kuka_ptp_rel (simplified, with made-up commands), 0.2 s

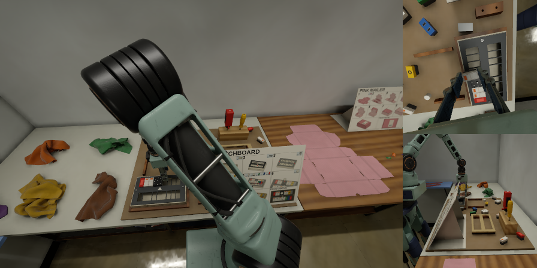R joints -54 39 -20 114 25 31 102, 382 276 115, 0 1 -100, -100 -8 -1, 43. Torso joints 423. Base. Camera -1 129 780, 69 -5 -72, -8 -100 0

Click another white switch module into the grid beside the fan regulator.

PTP_REL {A1 -2.20, A2 -0.19, A3 -0.36, A4 1.85, A5 1.67, A6 -1.43, A7 4.16}
GRIP(34.3)
